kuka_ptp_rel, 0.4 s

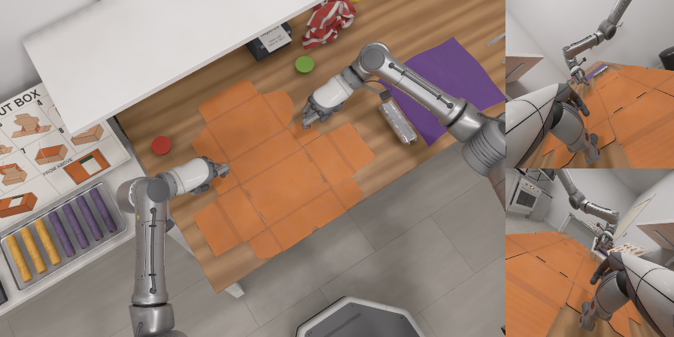R joints 53 40 -35 65 111 -76 -71, 715 -183 45, 0 34 -94, 0 94 34, 22, tips 15 24 122, 17 78 123, 7 47 80, -11 44 71. L joints 54 38 -37 71 109 -70 -63, 714 128 58, 0 -35 -94, -3 94 -35, 23, tips 15 -23 122, 17 -77 124, 7 -47 80, -11 -43 71. Torso joints 718. Base. Camera 362 193 1136, 29 -14 -95, -53 -85 -3

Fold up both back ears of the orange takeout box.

R: PTP_REL {A1 0.02, A2 -0.92, A3 0.01, A4 -1.81, A5 -0.36, A6 -0.16, A7 -1.34}
R: GRIP(22.5)
L: PTP_REL {A1 -0.48, A2 -1.75, A3 0.02, A4 -2.88, A5 -0.36, A6 -0.49, A7 -3.17}
L: GRIP(22.1)
